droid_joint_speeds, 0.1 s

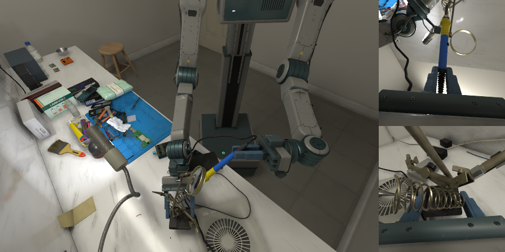R joints 24 6 59 -158 21 -16, 800 -300 65, 89 5 -45, 4 -100 -3, 70. L joints 38 -14 51 82 -78 69, 698 -130 271, 5 -100 5, 94 7 35, 15. Torso joints 836. Camera 1000 -242 715, -67 -4 -74, -2 100 -4

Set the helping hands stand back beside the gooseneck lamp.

[0.00, 0.00, 0.01, 0.00, 0.00, 0.00, 0.45, 0.21, -0.05, -0.54, 0.08, 0.11, -0.34, 1.00, 0.000]
